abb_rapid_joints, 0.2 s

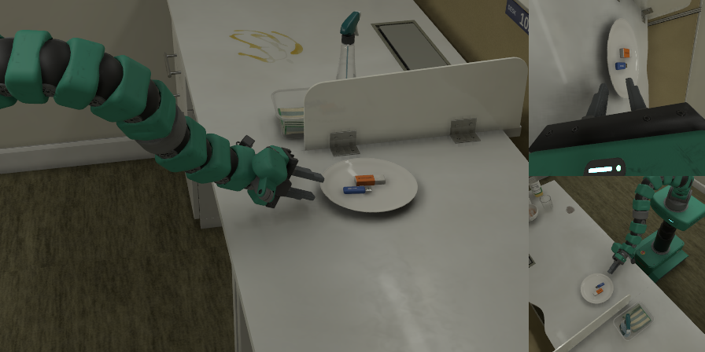R joints -28 16 27 26 -9 -13 56, 762 135 797, 87 16 -46, 45 8 89, 32. Torso joints 223. Camera 412 -1274 1778, 15 82 -55, 98 -18 -1
MoveAbsJ [-27.8,16.0,26.6,26.2,-9.2,-13.2,56.1], vmax, fine, tool0;
g_MoveTo 32.1;
Set_torso [222.9];

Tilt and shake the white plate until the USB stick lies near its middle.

MoveAbsJ [-24.4,14.0,22.4,26.7,3.4,-10.4,50.5], vmax, fine, tool0;
g_MoveTo 36.1;
